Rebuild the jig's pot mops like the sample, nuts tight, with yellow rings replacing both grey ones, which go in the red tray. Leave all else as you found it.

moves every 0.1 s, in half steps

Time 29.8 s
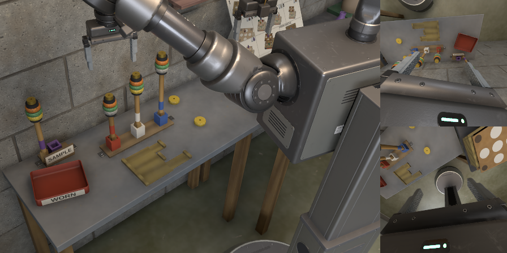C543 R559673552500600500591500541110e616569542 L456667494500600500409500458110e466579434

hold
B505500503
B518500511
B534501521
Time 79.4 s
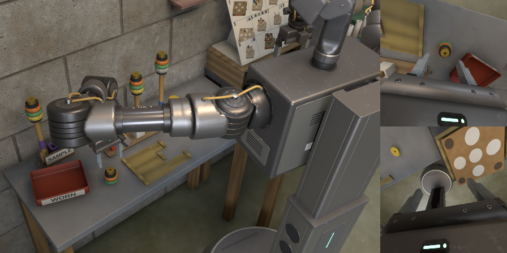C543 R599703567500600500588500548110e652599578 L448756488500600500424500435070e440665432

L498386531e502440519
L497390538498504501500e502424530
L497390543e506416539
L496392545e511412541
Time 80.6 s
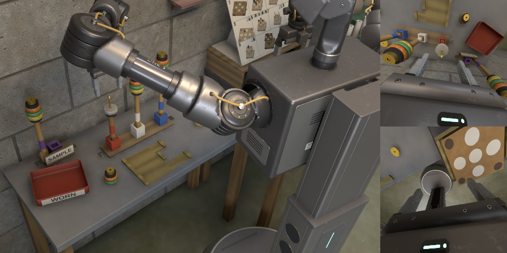C543 R599703568500600500588500548110e652599578 L446714523500600500420500439070e447631463

L500560509
L499568503
L500570500
L500568500
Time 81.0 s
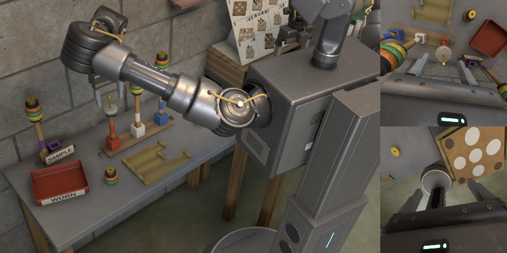C543 R599703567500600500588500548110e652599578 L445727524500600500420500439070e445638466

L502554499
L501536497
L500516500
L500506500
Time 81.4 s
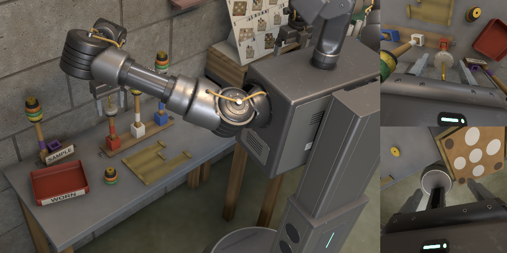C543 R599703567500600500588500548110e652599578 L445735524500600500421500439070e444643467

hold
L500500500500500500471
hold
hold
hold
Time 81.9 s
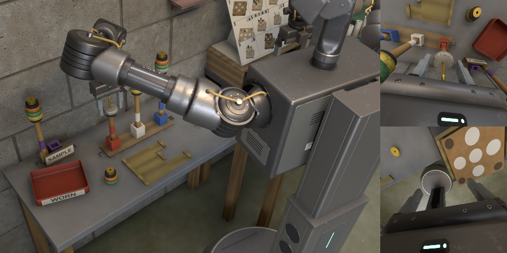C543 R599703567500600500588500548110e652599578 L445735524500600500421500439054e444643467

hold
hold
hold
L502498499500500500492
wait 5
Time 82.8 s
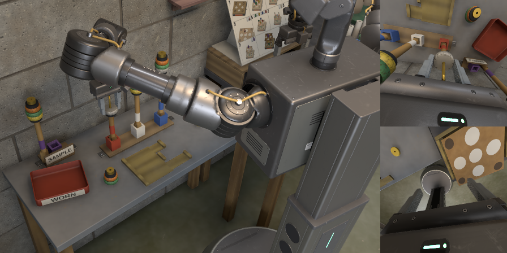C543 R599703567500600500588500548110e652599578 L446735524500600500421500439046e444643467

L500488500500504500500
L500474500500510500500
L500450500500518500500
L500432500500524500500
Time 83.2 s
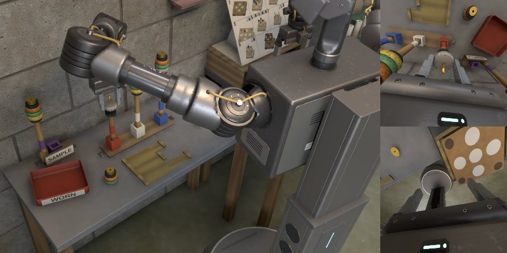C543 R599703567500600500588500548110e652599578 L445728524500600501416500446046e444640466

L501418502500528500500
L499420498498528501500e516452493
L493434490498528501500e515456485
L483450477498528501500e508472473
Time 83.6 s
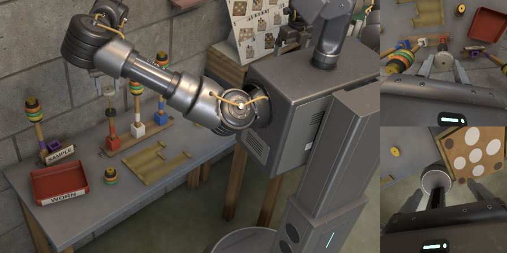C543 R599703567500600499588500548110e652599578 L445714523500600500407500464046e447631464

L469476455500530500500e497492453
L456498434500532500500
L448520422500536500500
L447536420498538501500
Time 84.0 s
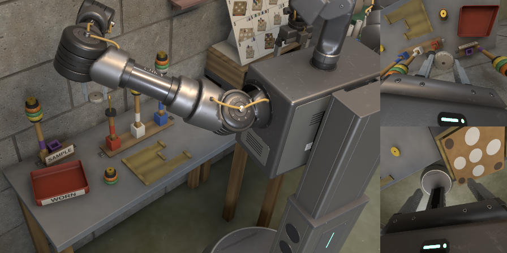C543 R599703567500600500588500548110e652599578 L436714510500600501401500487046e445632452

L450558426498540501500
L456570434500542500500
L460582439500542500500
L460590439500540500500
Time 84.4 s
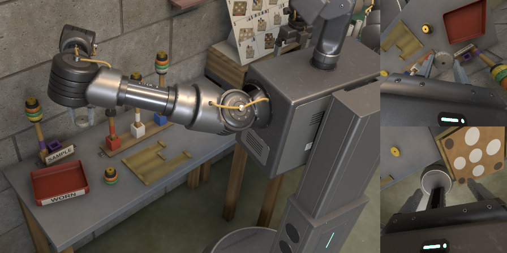C543 R599703567500600500588500548110e652600578 L427729497501600500401501515046e442642441

L459594442500540500500e489568459
L462592443501540502500e491572460
L462594444501542502500e495570463
L467592451501540502500e497566473
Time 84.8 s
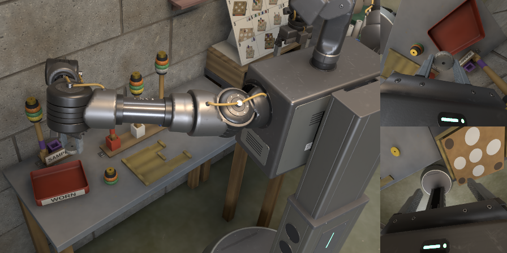C543 R599703567500600500588500548110e652599578 L419748485501600500409500542046e440655433

L475590463500538500500e497558488
L485582476501532502500e498546496
L493562490501524502500e498534501
L498540496501516502500
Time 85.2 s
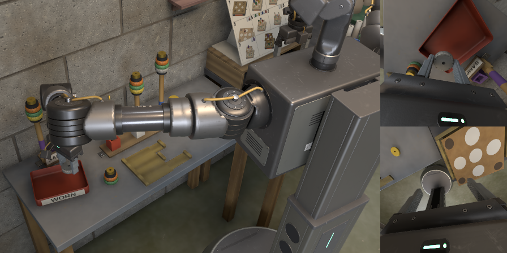C543 R598703567500600500588500548110e652600578 L416763481500600500420500560046e440665432

L500516500500508500500
hold
hold
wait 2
L499508503
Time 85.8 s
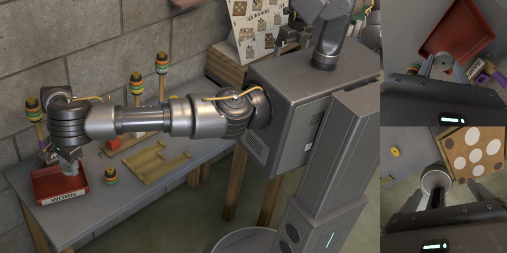C543 R599703567500600500588500548110e652600578 L416764481500600500421500561046e440666433

L497516503
L494532507
L492546508
L493550505
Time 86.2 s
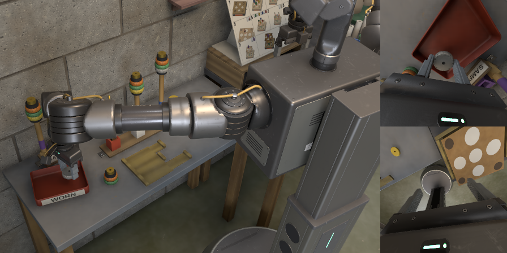C543 R599703567500600500588500548110e652600578 L415771482501600500421501561046e439668436

L496546502
L500534500
L502522499
L500514500
